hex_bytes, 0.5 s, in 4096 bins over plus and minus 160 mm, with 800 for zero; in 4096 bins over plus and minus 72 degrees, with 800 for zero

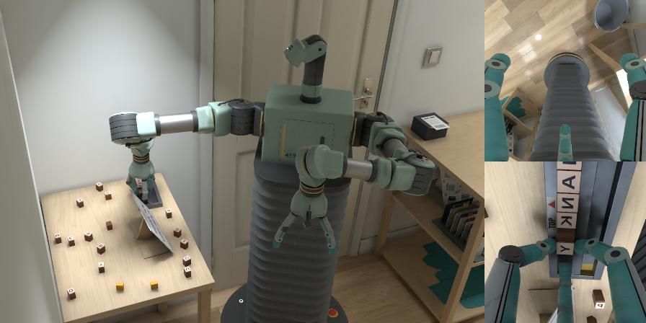R -329 1326 1732, -3 100 1, 99 3 -16, 30, tips 0 -21 147, 17 12 147, -24 14 147. L 203 1003 1144, 0 100 0, -93 0 -37, 142, tips 0 82 147, 71 -41 147, -71 -41 147. Base. Camera 1361, 2 56 83, 100 -4 0

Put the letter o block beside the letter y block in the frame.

5E264C6AA80F7DF82EBD38007CD80083480F8008237F1801800800800800800800000800800800800800800800800800800800800
